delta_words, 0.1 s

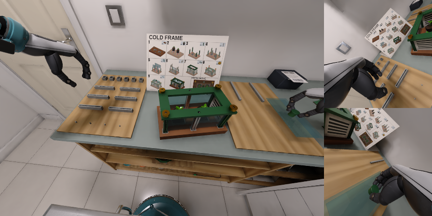R 548 339 279, 0 100 0, -30 0 96, 21, tips 15 29 124, 24 65 126, 6 64 125. L -273 204 307, 1 100 1, -39 1 -92, 33, tips 15 -23 124, 24 -71 126, 7 -71 125. Base. Head 6 49. Camera 1255, 0 75 66, 100 0 0

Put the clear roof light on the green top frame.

R left 11 up 54 away 1 tipaway 0 close 15t502514496i498491497m500495498 L right 0 open 1t500500500i500500500m500500500 B500500500 E500499
